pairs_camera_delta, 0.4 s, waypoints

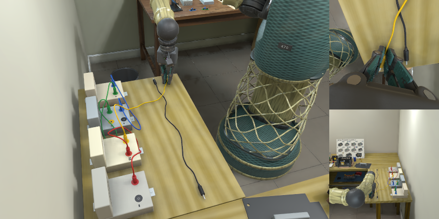R 13 -142 1135, 0 74 68, -98 -14 15, 11. Base. Camera 688, 0 -73 -68

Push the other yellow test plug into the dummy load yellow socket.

position x=-7 y=-2 z=-76 rotation rx=-2.5 ry=-1.1 rz=+9.7 grip=-11
